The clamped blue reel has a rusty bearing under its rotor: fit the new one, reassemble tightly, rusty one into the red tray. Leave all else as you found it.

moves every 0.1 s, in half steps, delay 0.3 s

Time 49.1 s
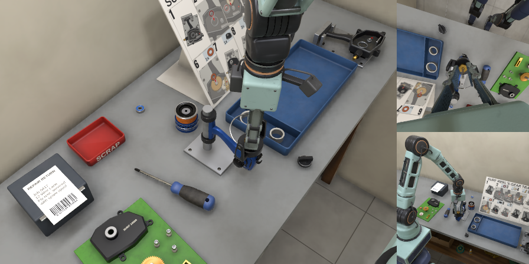C551 R521650368500600500484500401022e531510315

R500500500502420499500
R500500500500396500500
R500500500500392500500
R500500500500392500500
R500500500500394500500
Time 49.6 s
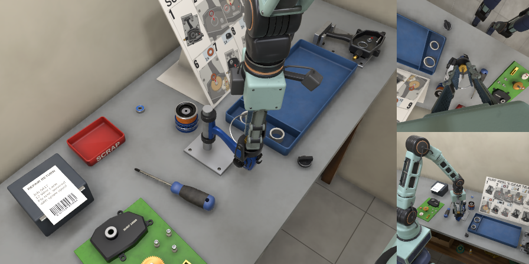C551 R521650368500600500512500401022e533510316

R499500498500392500500
R499500498500394500500
R501500497500392500500
R501500497502392499500
R501500497502392499500
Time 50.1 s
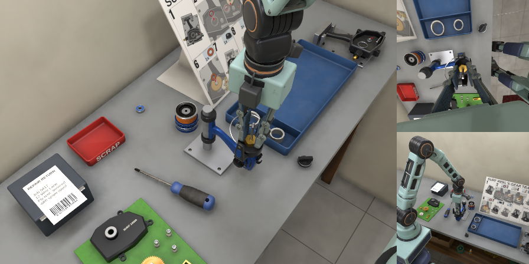C551 R521650368500600500590500457022e540509320

R501500497500394500500
R502500499499392498500
R503500498499394498500
R503500498500392500500
R503500498500392500500e533504516
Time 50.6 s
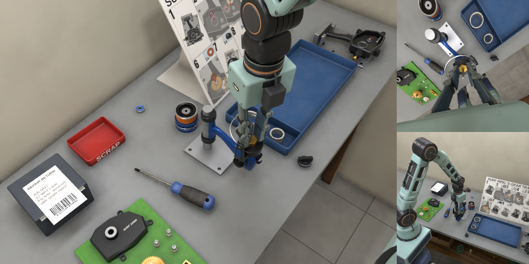C551 R521650368500600500585500553022e547509323

R503500498500392500500
R502500499500392500500
R502500499502394499500
R503500501502394499500
R503500501500394500500
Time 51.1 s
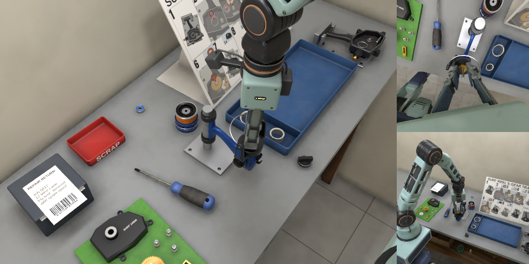C551 R521650368499600500500500600022e555510327

R503500501500394500500
R503500501500394500500
R501500502500394500500
R501500502501428502500
R501500502501472502500
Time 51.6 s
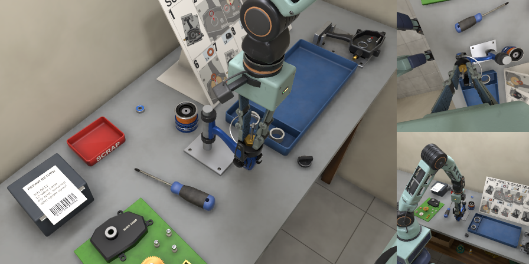C551 R521649368500600500416500555022e562512331

hold
R501500502500500500500
hold
hold
R501500502500502500510
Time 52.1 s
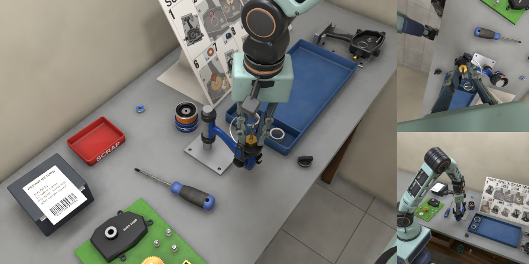C551 R521649368500600500400500505022e567513334

R501500502500502500509
hold
hold
R499500498500504500500
R499500498500538500500
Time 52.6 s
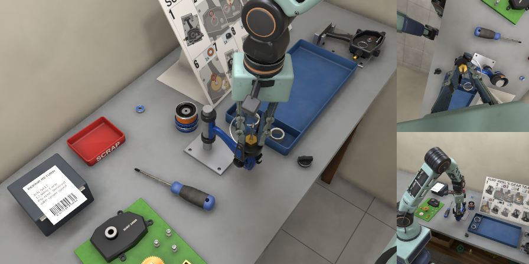C551 R521649368500600500400500505029e567513334

R500500500500580500500
R500500500500602500500
R500500500500606500500
R500500500500608500500
R498500501500608500500
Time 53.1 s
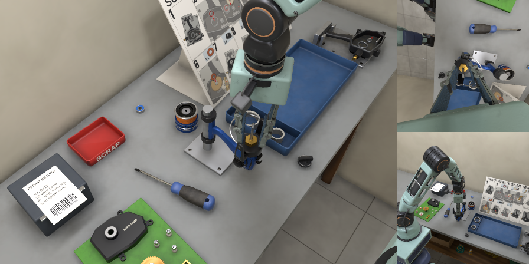C551 R521649368500600500406500533031e564512332

R500500500499608498500
R500498500499606498500
R500500500500606500500
R500500500500606500500
R500500500500608500500
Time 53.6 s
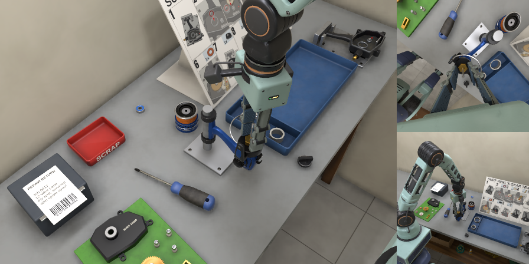C551 R521650368500600500478500598031e556510328

R498500501500608500500
R500500500500608500500e479498490
R501500502500606500500
R503500501500608500500
R500500500500608500500
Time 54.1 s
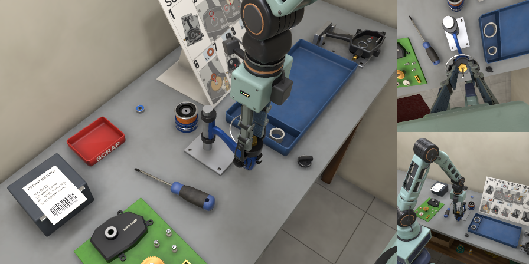C551 R521650368500600500571500571031e548509324

R499500498500610500500
R500500500500608500500
R500500500500606500500
R500500500500606500500
R500500500500606500500
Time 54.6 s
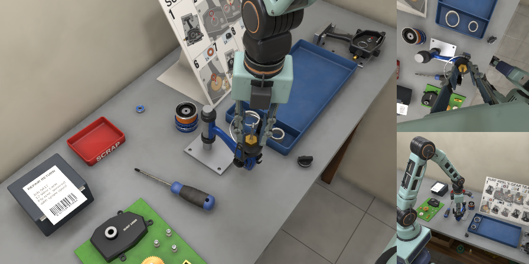C551 R521649368500600500598500478031e542509320

R500500500500608500500
R500500500500608500500
R500500500500608500500e479504488
R500500500500608500500
R502500499501604502500
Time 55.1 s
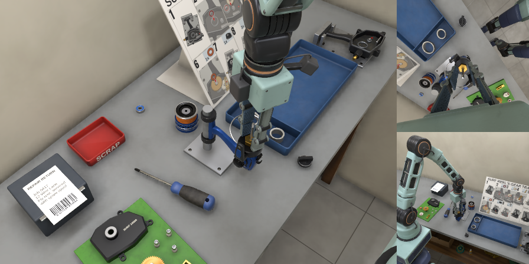C551 R521650368500600500534500406031e534509317

R500500500501572502500
R500500500500528500500
R501500502
R500500500500498500469
R500500500
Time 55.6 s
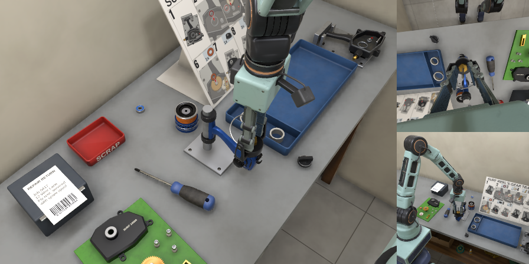C551 R521650368499600500447500415031e529511314

hold
hold
hold
hold
R501500502502498499500
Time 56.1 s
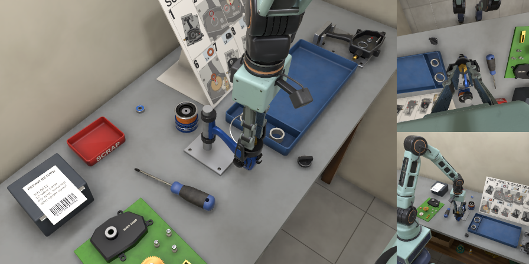C551 R521650368500600500445500416023e528511314

R501500502502464499500
R501500502500422500500
R501500502500400500500
R501500502502394499500
R500500500502392499500
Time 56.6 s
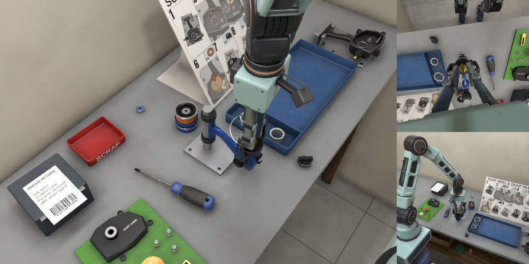C551 R521650368500600500455500411022e529511314

R500500500502392499500
R500500500500392500500
R500500500500392500500
R500500500500392500500
R500500500500392500500
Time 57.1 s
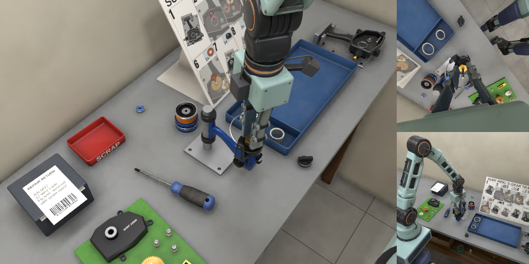C551 R521649368500600500548500413022e536509318

R501500497502394499500
R501500497502394499500
R502500499500392500500
R502500499499392498500
R502500499499390498500
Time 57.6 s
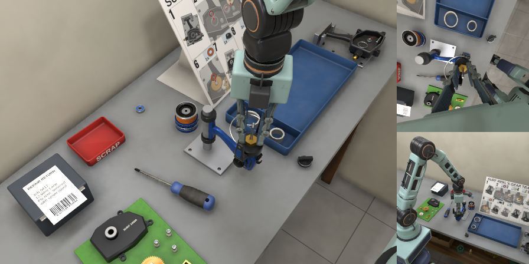C551 R521649368500600500600500494022e543509321

R502500499500390500500
R502500499500394500500
R502500499499394498500
R502500499500392500500
R502500499500392500500
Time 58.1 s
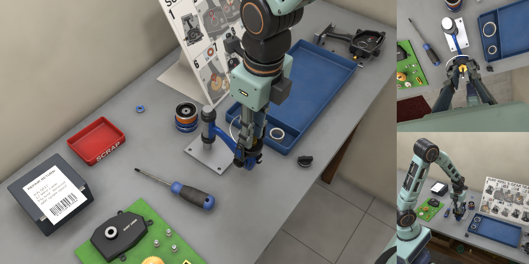C551 R521649368500600500558500582022e550509324

R502500499502392499500
R502500499500394500500
R503500501500394500500e534508520
R503500501500392500500
R503500501500390500500
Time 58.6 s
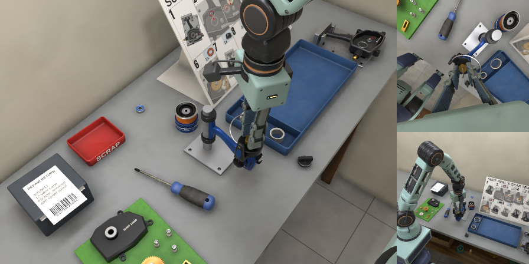C551 R521649368500600500462500592022e557510328

R500500500501394502500
R500500500501430502500
R500500500500470500500
hold
hold
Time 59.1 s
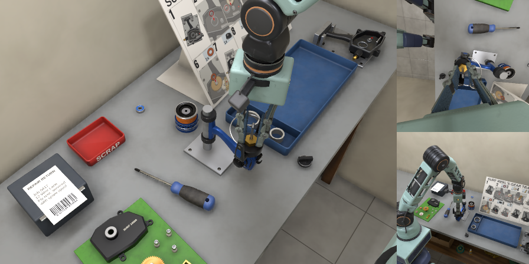C551 R521649368500600500402500519022e566512333

R500500500501500502510
R500500500500500500509
hold
hold
R500502500501518502500
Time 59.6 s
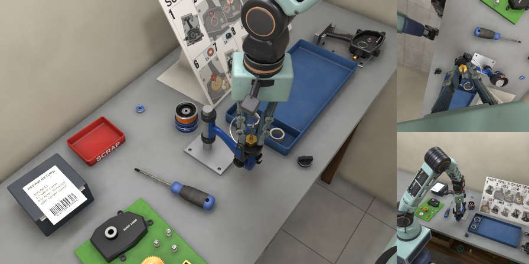C551 R521649368500600500400500505022e567513334

R500502500500558500500
R500500500500592500500
R498498501500608500500
R500498500500608500500
R501500502500608500500
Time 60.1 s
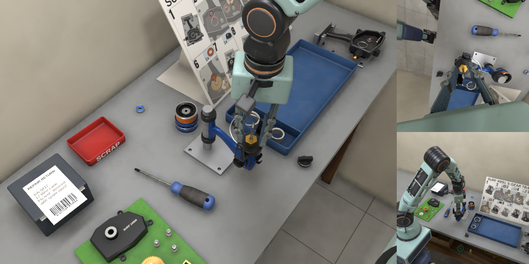C551 R521649368500600500403500524031e565512333

R500500500500606500500
R500500500499608498500
R500500500499608498500
R500500500500606500500
R500500500500608500500
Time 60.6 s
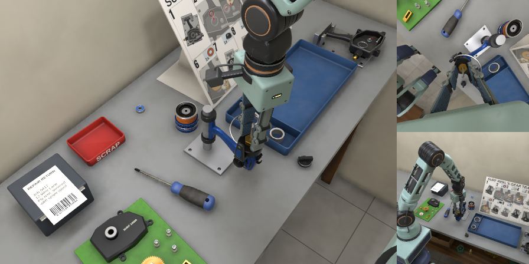C551 R521649368500600500468500595031e557510328

R500500500500608500500
R500500500500608500500e482498488
R502500499500608500500
R502500499500608500500
R500500500500606500500
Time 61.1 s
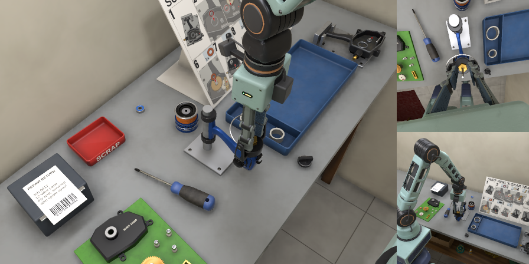C551 R521649368500600500563500578031e549509324

R500500500500606500500
R500500500500608500500
R500500500500608500500
R500500500500606500500
R500500500500608500500
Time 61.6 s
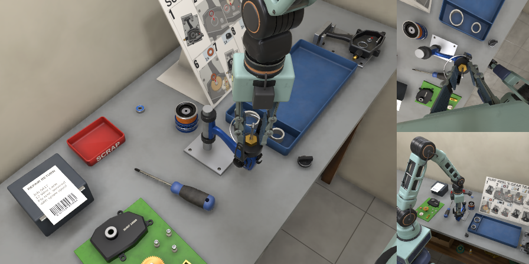C551 R521649368500600500599500488031e543508321

R500500500500608500500
R501500502500606500500
R501500502500608500500
R500500500500608500500
R499500498500606500500
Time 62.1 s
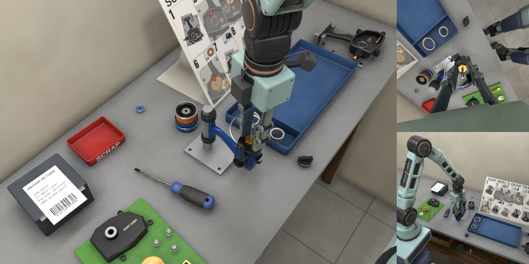C551 R521649368500600500544500410031e535509317

R500500500500590500500
R500500500502548499500
R500500500502514499500
Re508498504
R500500500500500500469
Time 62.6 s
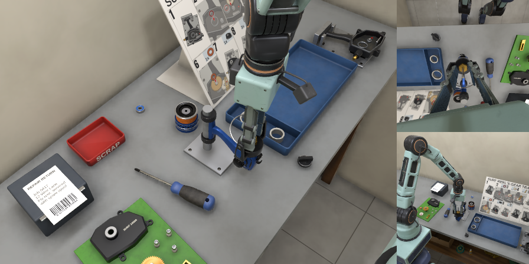C551 R521649368500600500451500413031e528511314

hold
hold
hold
hold
hold
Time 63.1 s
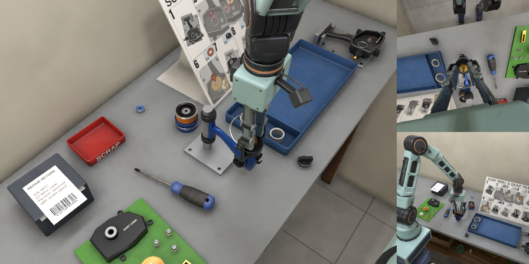C551 R521649368500600500445500417024e528511313

R501500502500482500500
R501500502500442500500
R501500502500408500500
R501500502500394500500
R500500500500392500500
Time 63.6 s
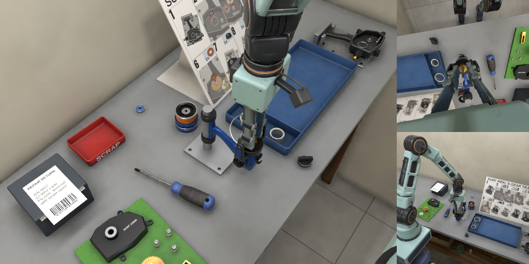C551 R521649368500600500449500414022e529511314

R500500500500392500500
R500500500500394500500
R500500500500392500500
R500500500500392500500
R499500498500392500500
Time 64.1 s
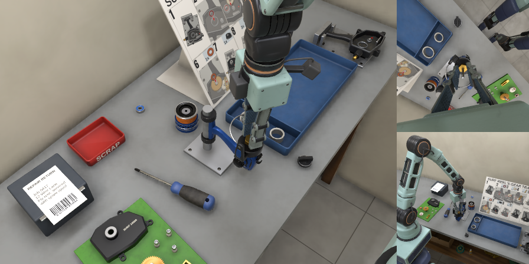C551 R521649368500600500540500408022e536509317

R501500497500392500500
R501500497500392500500
R501500497500392500500
R501500497500392500500
R501500497502392499500
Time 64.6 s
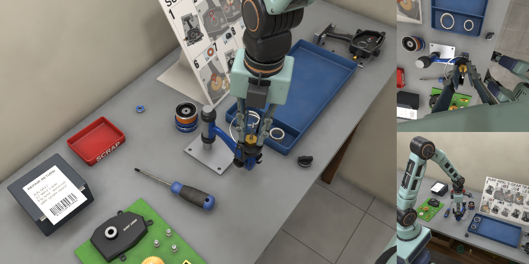C551 R521649368500600500599500484022e543508321

R502500499502392499500
R503500498500394500500
R503500498499394498500
R503500498499392498500
R503500498500390500500
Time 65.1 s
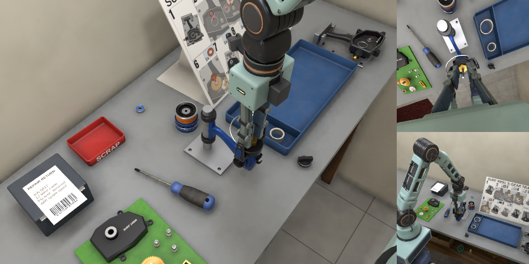C551 R521649368500600501566500575022e549509324

R502500499500392500500
R503500501500394500500
R503500501502392499500
R503500501502392499500
R503500501500394500500
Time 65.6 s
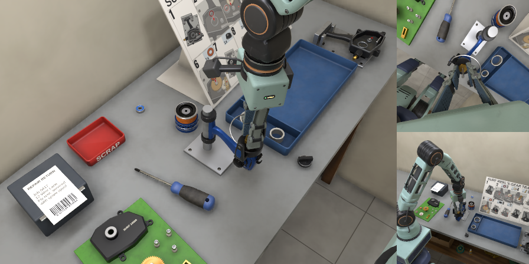C551 R521649368500600500472500596022e557510328

R503500501500392500500
R501500502500408500500
R501500502500450500500
R501500502501484502500
hold
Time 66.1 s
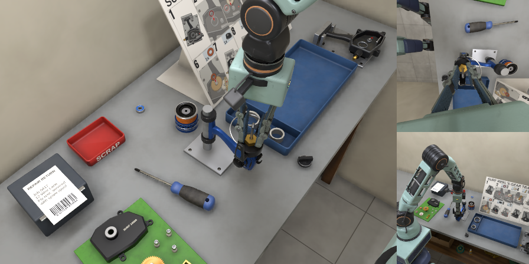C551 R521649368500600500404500528022e564512332

hold
R501500502500502500510
R501500502500502500509
hold
hold
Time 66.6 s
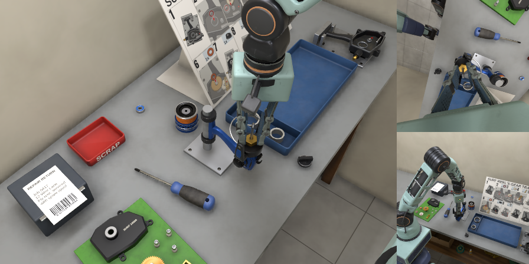C551 R521649368500600500400500505022e567513333

R499500498500518500500
R499500498500558500500
R500500500500594500500
R500500500500608500500
R498500501500608500500
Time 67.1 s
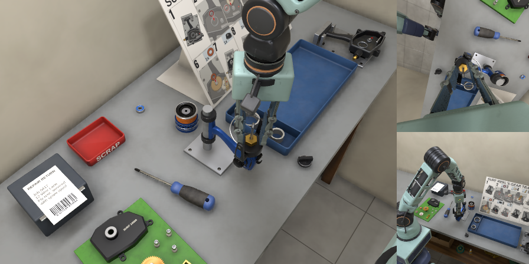C551 R521649368500600500401500510031e566512333

R500500500500606500500
R500500500500606500500e476496487
R500500500499608498500
R500500500499610498500
R498500501500608500500
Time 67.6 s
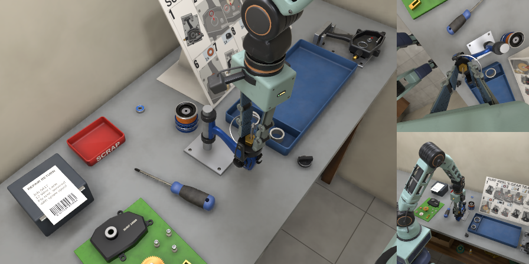C551 R521649368500600500450500586031e558510328

R500500500500608500500
R501500502500606500500
R500500500500606500500
R500500500500608500500
R500500500500606500500
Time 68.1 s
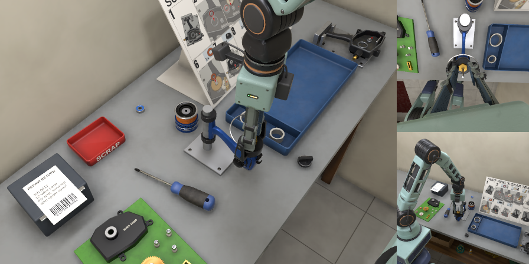C551 R521649368500600500547500589031e551509325

R500500500500608500500
R500500500500608500500
R502500499500608500500
R500500500500610500500
R500500500500610500500
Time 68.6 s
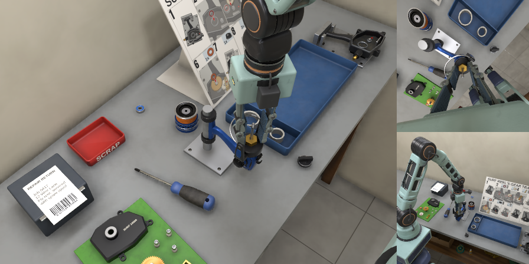C551 R521649368500600500600500509031e544508321

R500500500500606500500
R500500500500608500500e480502489
R500500500500606500500
R501500502500606500500
R500500500500606500500
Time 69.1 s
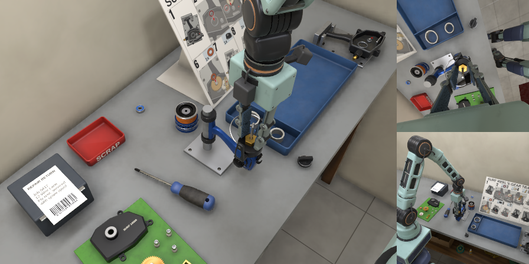C551 R521649368500600500560500420031e537509318

R500500500500608500500
R500500500500590500500
R500500500501550502500
hold
hold
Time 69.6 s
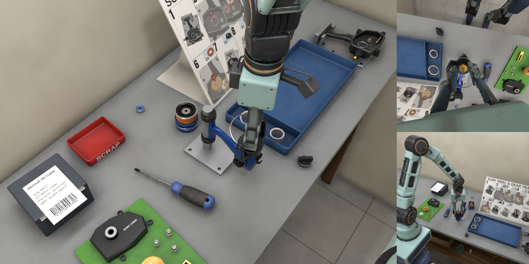C551 R521649368500600500465500406031e530510314

R500500500500498500469
hold
hold
hold
hold
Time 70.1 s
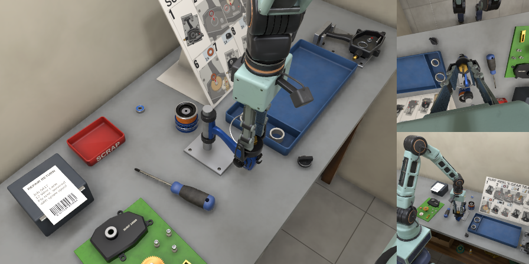C551 R521649368499600500445500416028e529511313

hold
R501500502502484499500
R501500502501442497500
R501500502501408497500
R501500502500396500500
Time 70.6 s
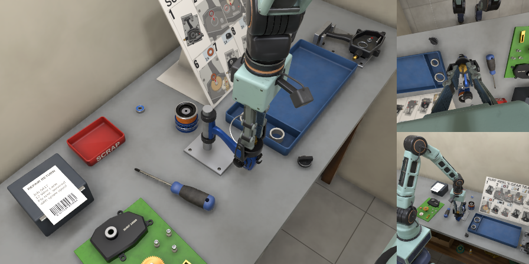C551 R521649368499600500445499416022e529511314

R500500500500394500500
R500500500500392500500
R500500500500394500500
R500500500500392500500
R500500500500394500500
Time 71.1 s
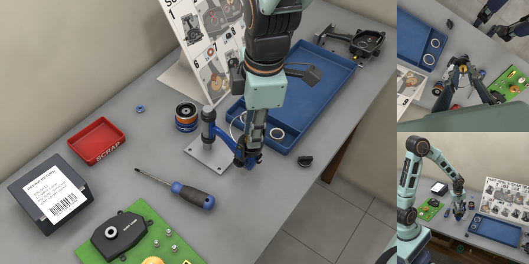C551 R521649368500600500520500402022e534509316

R500500500500394500500
R501500497500394500500
R501500497500392500500
R501500497500390500500
R501500497500394500500
